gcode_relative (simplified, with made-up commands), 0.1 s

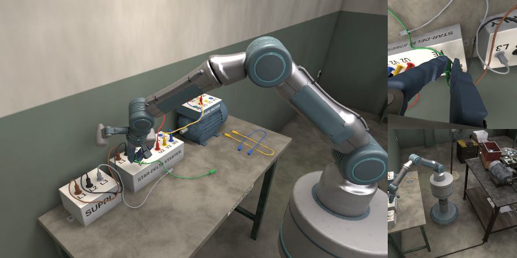R 550 499 139, 42 1 -91, 22 97 11, 11. Base. Camera -196 765 731, 70 -50 -52, -56 -83 4

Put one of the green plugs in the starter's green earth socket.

G91 G1 X0.2 Y-0.5 Z-3.2 A0.0 B0.0 C0.0 S0.3
